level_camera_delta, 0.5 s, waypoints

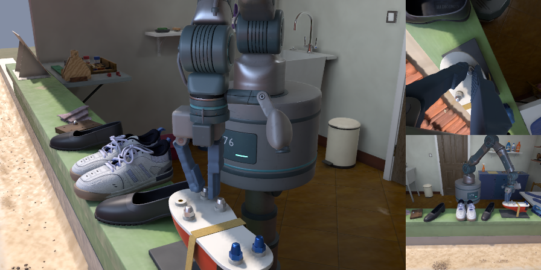R 9 327 649, 1 100 1, 96 0 -29, 12. Base. Camera 470, 0 33 95, 100 1 0

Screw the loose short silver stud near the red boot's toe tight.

R495501495500624502496 B500500500
